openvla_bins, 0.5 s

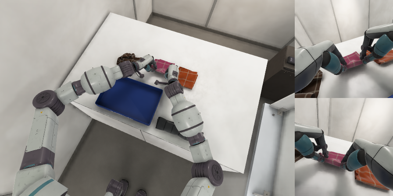R 131 -167 1118, -19 -5 98, 42 -91 4, 0, tips 22 46 155, 25 65 155, 9 56 79. L 47 -205 1139, 48 26 84, -42 91 -4, 0, tips 18 -47 153, 26 -66 156, 9 -56 78. Base. Camera 1847, -4 -36 -93

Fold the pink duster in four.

126 138 139 122 127 129 0 128 128 128 128 128 128 128 128 128 126 137 139 123 125 130 1 128 128 128 128 128 128 128 128 128 128 128 128
